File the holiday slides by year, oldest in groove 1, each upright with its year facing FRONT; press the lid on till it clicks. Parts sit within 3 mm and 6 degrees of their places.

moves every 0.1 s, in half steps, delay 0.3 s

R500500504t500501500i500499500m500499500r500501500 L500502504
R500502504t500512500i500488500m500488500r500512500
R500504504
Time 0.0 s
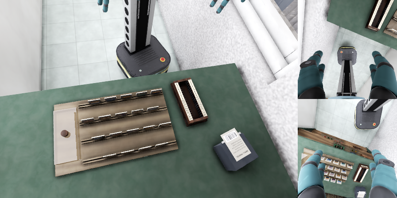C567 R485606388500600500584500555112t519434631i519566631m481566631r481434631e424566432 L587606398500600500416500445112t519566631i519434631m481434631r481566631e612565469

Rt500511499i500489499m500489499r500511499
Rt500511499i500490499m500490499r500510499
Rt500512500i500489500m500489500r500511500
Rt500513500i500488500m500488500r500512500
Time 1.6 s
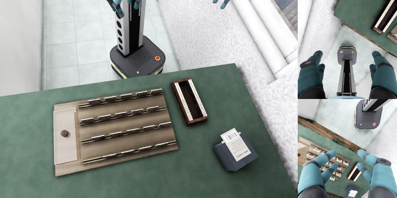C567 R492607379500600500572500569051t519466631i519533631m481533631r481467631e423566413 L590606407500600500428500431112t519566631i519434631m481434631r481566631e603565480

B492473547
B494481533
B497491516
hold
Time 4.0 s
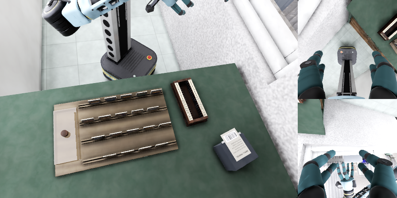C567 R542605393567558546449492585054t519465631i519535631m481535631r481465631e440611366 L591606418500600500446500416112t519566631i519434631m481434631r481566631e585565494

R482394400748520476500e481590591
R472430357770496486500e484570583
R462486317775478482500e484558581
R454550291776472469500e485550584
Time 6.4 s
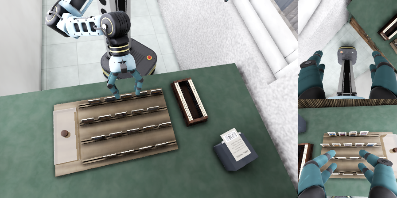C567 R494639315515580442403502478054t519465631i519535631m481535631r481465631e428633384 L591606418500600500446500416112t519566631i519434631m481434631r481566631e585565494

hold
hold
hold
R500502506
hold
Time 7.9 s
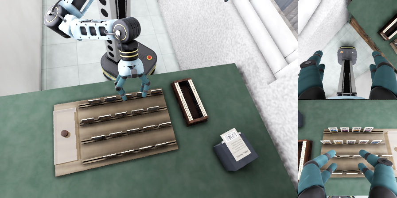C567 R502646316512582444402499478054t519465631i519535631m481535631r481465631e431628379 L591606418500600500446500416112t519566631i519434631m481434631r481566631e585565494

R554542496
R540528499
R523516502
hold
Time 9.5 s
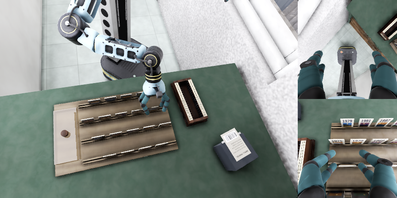C567 R523670311513582444402500478054t519465631i519535631m481535631r481465631e444627370 L591606418500600500446500416112t519566631i519434631m481434631r481566631e585565494

R499504502t500503500i500495500m500495500r500505500
Rt500506499i500491498m500491498r500509498
Rt500500501i500501500m500499500r500501500
Rt500498500
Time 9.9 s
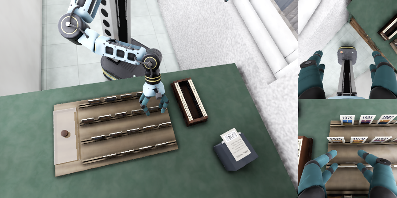C567 R523673311513582444402500478047t519469631i519531631m481532631r481468631e444628371 L591606418500600500446500416112t519566631i519434631m481434631r481566631e585565494

hold
Rt500499500
Ri500501500
R499496504
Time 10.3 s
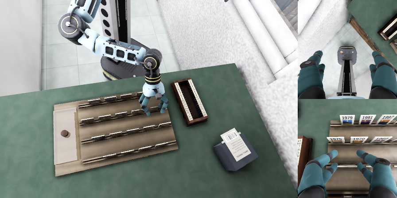C567 R523673311513582444402500478044t519469631i519530631m481532631r481468631e444628371 L591606418500600500446500416112t519566631i519434631m481434631r481566631e585565494

R499488502
R499472502
R501448503
R504430508m500499500r500502500
R511426517m500498500
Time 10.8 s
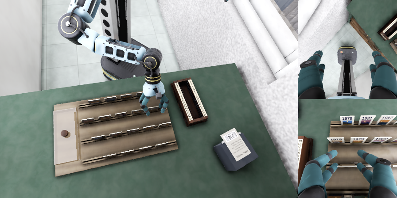C567 R523672311513582444402500478046t519469631i519531631m481532631r481468631e444628370 L591606418500600500446500416112t519566631i519434631m481434631r481566631e585565494

R529436531501498496500
R554452553502496494500
R576470573503496492500
R587486585503496491500e565538497
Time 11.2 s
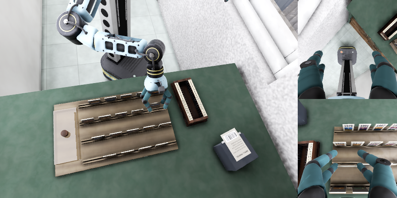C567 R524661312513582444402500478046t519469631i519531631m481532631r481468631e445625369 L591606418500600500446500416112t519566631i519434631m481434631r481566631e585565494

R591494591501494490500e571540502
R593498592501494490500m500497500e574540507
R590500589501494490500r500503500e579538511
R584498582503494491500
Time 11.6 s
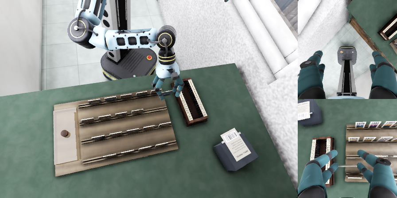C567 R537656324518582446403505476046t519469631i519531631m481532631r481468631e453629368 L591606418500600500446500416112t519566631i519434631m481434631r481566631e585565494

R570500571503494491500m500497500
R555502555
R537506540
R521510524
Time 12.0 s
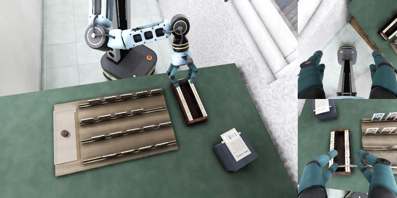C567 R553655339524582447404511473046t519469631i519531631m481532631r481468631e466636370 L591606418500600500446500416112t519566631i519434631m481434631r481566631e585565494

R508512513501498498500m500496499
R502510505r500504499
hold
hold
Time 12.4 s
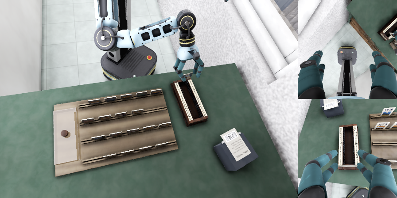C567 R559656345526581448405513472046t519469631i519531631m481532632r481468631e473639372 L591606418500600500446500416112t519566631i519434631m481434631r481566631e585565494

hold
R499522504
R501542504
R501546504r500504500e494524517
R499536502498502499500e498524518
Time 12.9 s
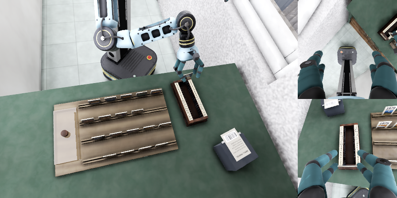C567 R559657346527581449405514471046t519469631i519531631m481531631r481468631e473640372 L591606418500600500446500416112t519566631i519434631m481434631r481566631e585565494

R495522502e498522518
R493512502e497516514
R491506501r500505499e497514514
R494506500e500514513
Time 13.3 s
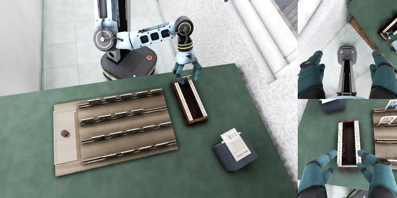C567 R560664346527581449405514471046t519469631i519531631m481531631r481468631e472643374 L591606418500600500446500416112t519566631i519434631m481434631r481566631e585565494

R496508501499500502500
R501514503498500506500
R507520505495500513500m500496499
R513524507493500519500t500496500i500503500m500499500r500501500
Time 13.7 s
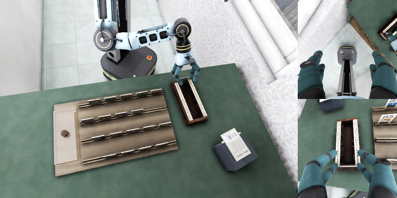C567 R558665345527581448405514472046t519469631i519531631m481532631r481469631e471646377 L591606418500600500446500416112t519566631i519434631m481434631r481566631e585565494

R513526507493500519500m500500499
R511524506495500515500t500495500i500505500m500503500r500499500
R505516504m500503500r500498500
Rm500503500r500497500
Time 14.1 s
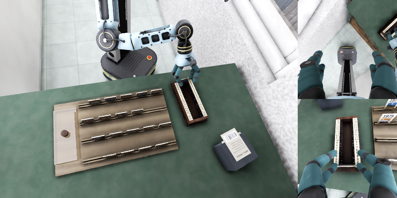C567 R559668346522582447404507472047t519468631i519532631m481531631r481468631e474647378 L591606418500600500446500416112t519566631i519434631m481434631r481566631e585565494

Rm500503500r500497500
Rr500497500
hold
hold
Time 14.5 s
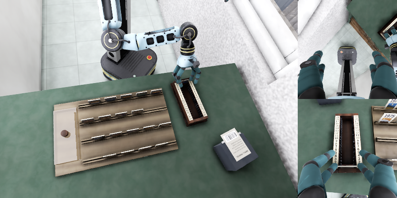C567 R561672346516582445404500472056t519464631i519536631m481534631r481466631e477647379 L591606418500600500446500416112t519566631i519434631m481434631r481566631e585565494

R499494504t500503500i500496500m500496500r500504500
R499486504t500506499i500491499m500491499r500510499
R497470501t500502500i500497500m500497500r500503500
R490458499t500499500i500502500m500502500r500498500
R467458493m500504500r500496500
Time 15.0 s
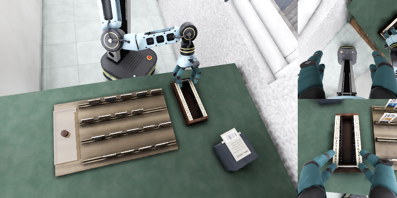C567 R561672346517582445404500471056t519464631i519536631m481536631r481464631e477647379 L591606418500600500446500416112t519566631i519434631m481434631r481566631e585565494

R439468485500502500500
R412484478m500501500e420482480
R395496472
R386502469499502502500
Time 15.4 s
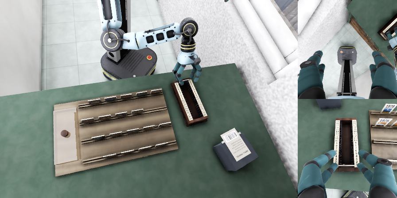C567 R559665346517582445404500471052t519466631i519534631m481534631r481466631e477646377 L591606418500600500446500416112t519566631i519434631m481434631r481566631e585565494

R382504469501504503500
R382502469
R383500470e393476528
R383500470499502502500e403490549
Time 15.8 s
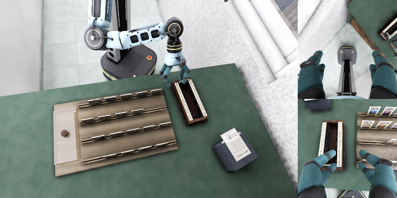C567 R542663341517582445404501472053t519465631i519535631m481535631r481465631e460642375 L591606418500600500446500416112t519566631i519434631m481434631r481566631e585565494

R382500469499504502500
R380502469
R378502468
R378502468499504504500
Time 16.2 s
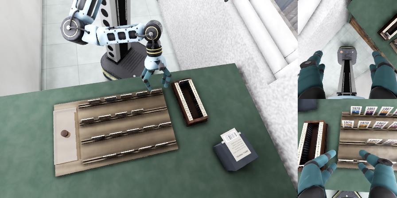C567 R522663335516582445404501473053t519465631i519535631m481535631r481465631e440638379 L591606418500600500446500416112t519566631i519434631m481434631r481566631e585565494

R378502468499506504500
R378502468e457502570
R378502468e462498565
R378502468497504501500e466496560
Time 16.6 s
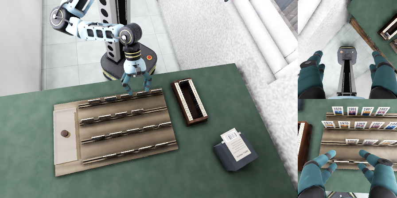C567 R501663329516582445403501474053t519465631i519535631m481535631r481465631e427639393 L591606418500600500446500416112t519566631i519434631m481434631r481566631e585565494

R382502469e475496553
R389502472499504502500e481496542
R402504476499504502500e487494531
R422512481
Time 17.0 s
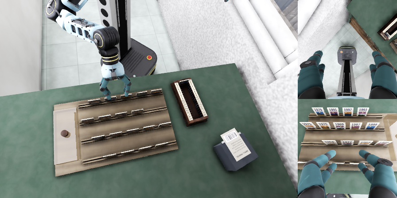C567 R481663323514582445403501476053t519465631i519535631m481535631r481465631e420640405 L591606418500600500446500416112t519566631i519434631m481434631r481566631e585565494

R439520487
R463526491
R480530497
R493522502
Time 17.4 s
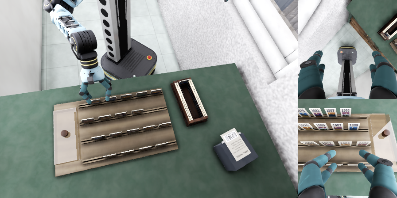C567 R463664318513582445403500477053t519465631i519535631m481535631r481465631e417639412 L591606418500600500446500416112t519566631i519434631m481434631r481566631e585565494

R497512503
hold
hold
hold
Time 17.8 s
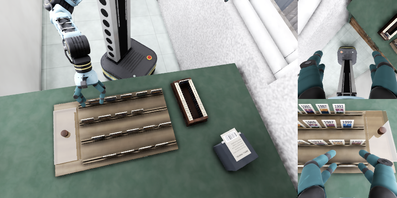C567 R458669317513582444402500478053t519465631i519535631m481535631r481465631e417640415 L591606418500600500446500416112t519566631i519434631m481434631r481566631e585565494

R501510503
R502520505500502500500
R502524505
R501522504t500504500i500496500m500496500r500504500
R499516502i500495500m500495500r500505500
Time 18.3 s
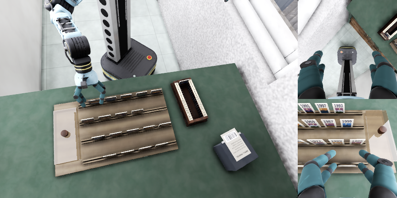C567 R458669317513582444402500478053t519465631i519535631m481535631r481465631e417640415 L591606418500600500446500416112t519566631i519434631m481434631r481566631e585565494

R499510502t500503500i500497500m500497500r500504500
Rt500503500i500495500m500495500r500505500
Rt500500501i500499500m500499500r500501500
Rt500499500r500501500
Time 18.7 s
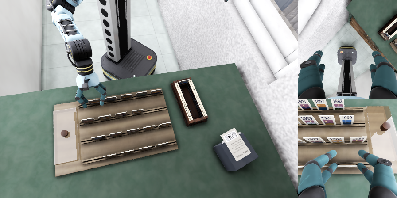C567 R458673317512582444402500479048t519468631i519533631m481532631r481467631e418641416 L591606418500600500446500416112t519566631i519434631m481434631r481566631e585565494

Rt500499500i500501500r500501500
hold
Rm500499501
R499492502m500498501r500502500
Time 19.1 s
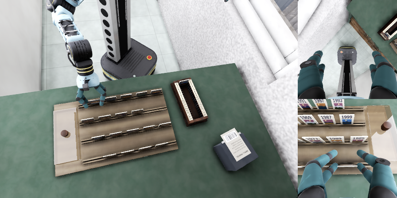C567 R458674317512582444402500479045t519469631i519530631m481532631r481468631e418642416 L591606418500600500446500416112t519566631i519434631m481434631r481566631e585565494

R499478502
R501454503e490486486
R505436504e490482480
R514428507r500503500e492482474
R530432511m500497499e499486468
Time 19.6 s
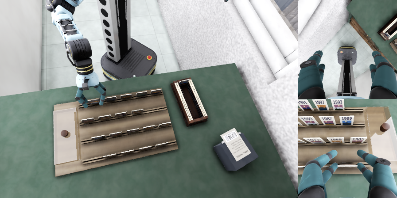C567 R458671317512582444402500479045t519469631i519530631m481532632r481468631e418641416 L591606418500600500446500416112t519566631i519434631m481434631r481566631e585565494

R562452517501498498500e504492463
R591470525501498496500e511496455
R612486531502498494500r500503499e516496448
R618496533502496494500m500497499e520496443
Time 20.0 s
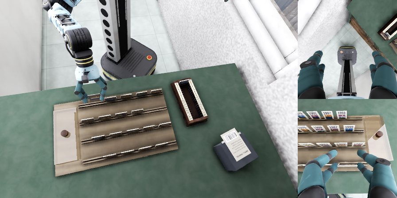C567 R462659318512582444402500479046t519469631i519530631m481532632r481468631e417639412 L591606418500600500446500416112t519566631i519434631m481434631r481566631e585565494

R620500533500496494500e526494439
R620500533500496494500e530490432
R622500534502496494500e535484423
R622500534502496494500e542476417
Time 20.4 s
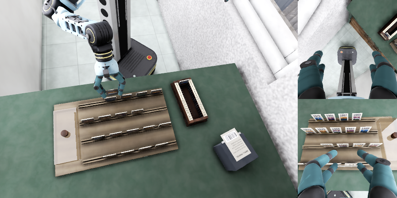C567 R481657323515582445403503477046t519469631i519530631m481532631r481468631e419638404 L591606418500600500446500416112t519566631i519434631m481434631r481566631e585565494

R623500535502496494500m500496500r500504500e550468412
R623500535502496494500e558466412
R620500533502496494500e573484424
R618500533500496494500e592516443
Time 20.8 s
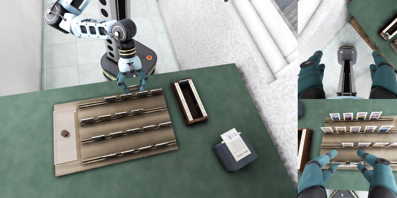C567 R503657328518582446403505476046t519469631i519530631m481532631r481468631e425635391 L591606418500600500446500416112t519566631i519434631m481434631r481566631e585565494

R620500533501496492500e604532458
R623500535501496492500
R623500535503496492500
R623498535503494492500
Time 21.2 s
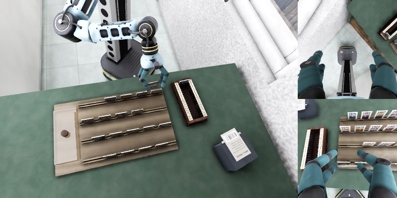C567 R524657334520582446403508475046t519469631i519530631m481532631r481468631e437632377 L591606418500600500446500416112t519566631i519434631m481434631r481566631e585565494

R615496534
R604496530500494494500
R583498525r500505499
R561504519
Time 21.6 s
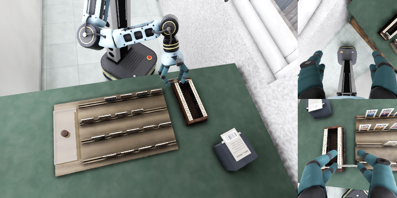C567 R545657339524582448404511474046t519469631i519530631m481532631r481468631e457639373 L591606418500600500446500416112t519566631i519434631m481434631r481566631e585565494

R538508513m500495499
R518512508
R506510506
hold
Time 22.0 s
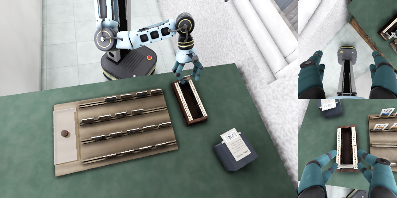C567 R559657343526581448405513472046t519469631i519530631m481532631r481469631e473642374 L591606418500600500446500416112t519566631i519434631m481434631r481566631e585565494

R501504503501500498500
hold
hold
R499500504
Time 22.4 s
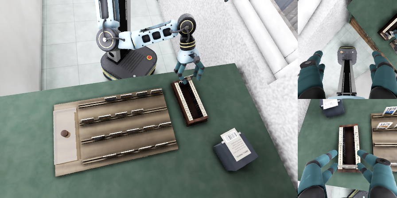C567 R560659343527581448405513472046t519469631i519530631m481531631r481469631e474643374 L591606418500600500446500416112t519566631i519434631m481434631r481566631e585565494

hold
R499510504
R499526502
R499536504500498500500
R497534503
R497526503e494512511
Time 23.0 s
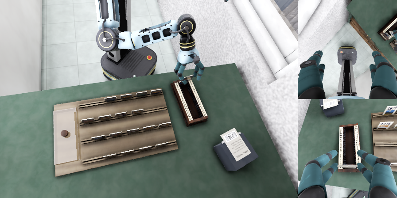C567 R560659343527581448405514472046t519469631i519530631m481531631r481469631e474643375 L591606418500600500446500416112t519566631i519434631m481434631r481566631e585565494

R494516500e498514512
R494510500e498512512
R491506501
R493506502497500501500m500495499
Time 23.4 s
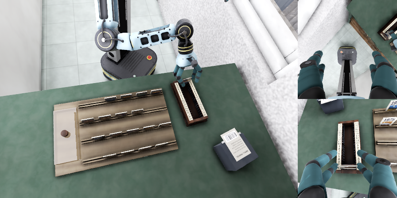C567 R560665343528581449405514471046t519469631i519530631m481531631r481469631e472645376 L591606418500600500446500416112t519566631i519434631m481434631r481566631e585565494

R499510504497500503500r500505499
R505516504497500509500
R511522506494500517500m500495500
R513526507493500519500t500497500i500504500m500499500r500502500
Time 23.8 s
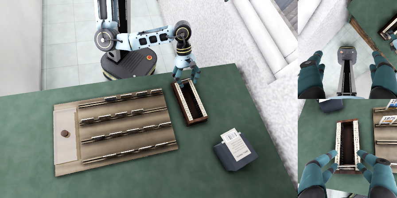C567 R559666343528581449405514471046t519469631i519530631m481531631r481468631e471646378 L591606418500600500446500416112t519566631i519434631m481434631r481566631e585565494

R511526506494500517500m500501500
R507520505496500511500t500495500i500505500m500503500r500499500
Rm500503500r500499500
Rm500503500r500498500
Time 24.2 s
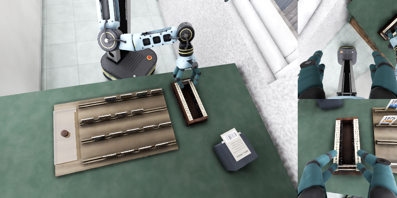C567 R560670343521582446405506471047t519468631i519531631m481531631r481468631e475647378 L591606418500600500446500416112t519566631i519434631m481434631r481566631e585565494

Rm500503500r500497500
R499502502r500497500
hold
hold
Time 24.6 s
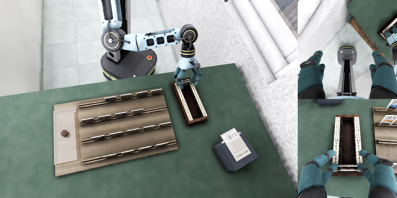C567 R561672344517582445404500471056t519464631i519535631m481534631r481467631e478647379 L591606418500600500446500416112t519566631i519434631m481434631r481566631e585565494

Rm500501500r500499500
hold
hold
R499494502t500502500i500496500m500496500r500504500
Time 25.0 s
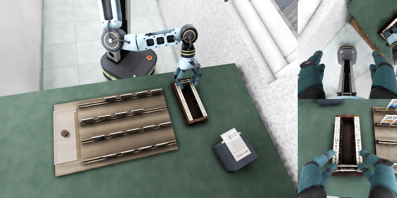C567 R561672344517582445404500471056t519464631i519536631m481536631r481464631e478647379 L591606418500600500446500416112t519566631i519434631m481434631r481566631e585565494

R499484502t500506499i500491499m500490499r500509499
R497468501t500502500i500497500m500497500r500503500
R491458497t500499500i500503500m500502500r500498500
R470458483500502500500m500504500r500496500
R445468468e459482477
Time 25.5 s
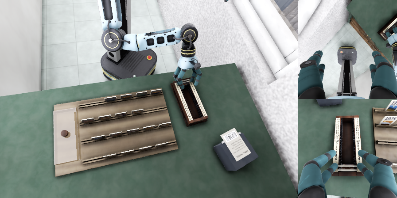C567 R561671344517582445404500471048t519467631i519531630m481532631r481468631e478647379 L591606418500600500446500416112t519566631i519434631m481434631r481566631e585565494

R421482453500504500500r500499500e432478476
R406492442
R397498437499504502500
R394500433499504502500
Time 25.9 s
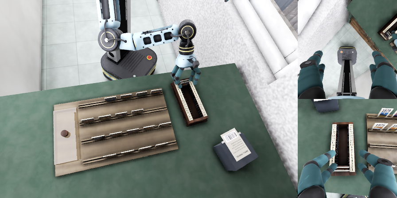C567 R555664340517582445404500471054t519465631i519535631m481535631r481465631e475645376 L591606418500600500446500416112t519566631i519434631m481434631r481566631e585565494

R394500433499506502500
R392500433499506502500e410458498
R393500435499506502500
R393498435
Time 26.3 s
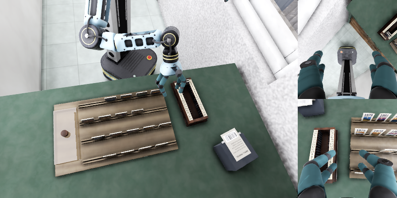C567 R537664328516582445404500473054t519465631i519535631m481535631r481465631e459640374 L591606418500600500446500416112t519566631i519434631m481434631r481566631e585565494

R402500440499504502500
R411502446499504502500
R430510458499504502500
R445520468499504502500e477502517
